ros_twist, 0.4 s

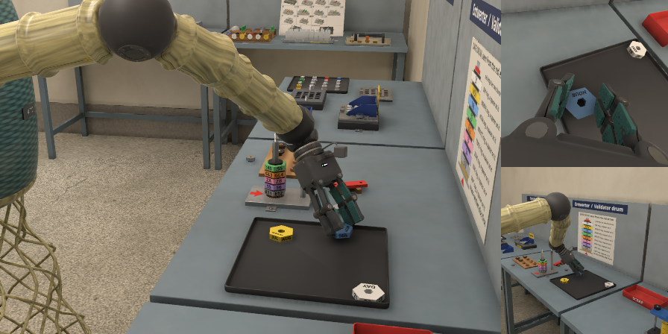R 907 -141 45, 45 -49 -74, -74 -67 0, 47. Base. Camera 799 -1257 591, -7 93 -36, 100 7 -1

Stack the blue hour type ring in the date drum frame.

twist: {linear: {x: -0.084, y: 0.125, z: 0.176}, angular: {x: -0.01, y: 0.00, z: 0.07}}
gripper: {position: 0.037}
cmd_vel: {linear: {x: 0.000, y: 0.000}, angular: {z: 0.000}}
